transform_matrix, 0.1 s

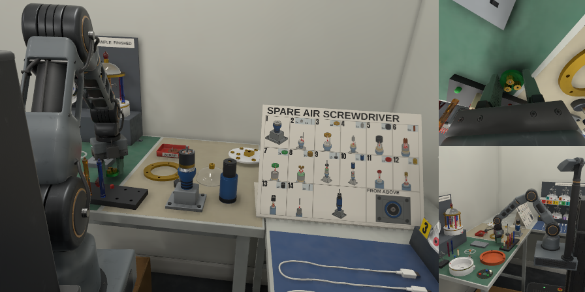R 502 39 32, 0 0 -100, 51 -86 0, 41. Base. Camera -341 -247 447, 93 -5 -36, -4 -100 5
matrix: 0.860 0.510 0.001 0.502 0.510 -0.860 0.000 0.039 0.000 0.001 -1.000 0.032; gripper: 0.041
base: 0.000 0.000 0.000

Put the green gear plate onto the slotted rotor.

matrix: 0.830 0.558 0.001 0.494 0.558 -0.830 0.000 0.022 0.001 0.001 -1.000 0.074; gripper: 0.026
